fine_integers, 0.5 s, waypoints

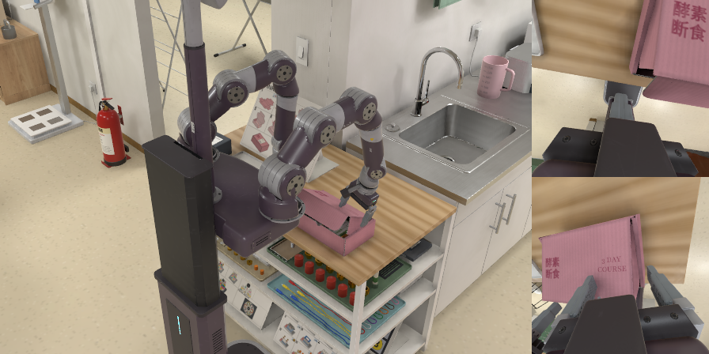R 435 -155 137, -4 28 -96, -2 -96 -28, 92. L 327 80 137, 0 0 -100, 0 -100 0, 0. Base. Camera -869 -1142 1393, 56 61 -57, 73 -68 -1
43537,-15546,13741,-28600,220,586,9181,32737,7995,13718,-31368,11,-73,0,0,0,0

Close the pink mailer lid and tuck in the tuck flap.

43474,-15569,13634,-28636,211,593,9182,31442,-2640,10076,-31371,-13,-30,0,11,14,4
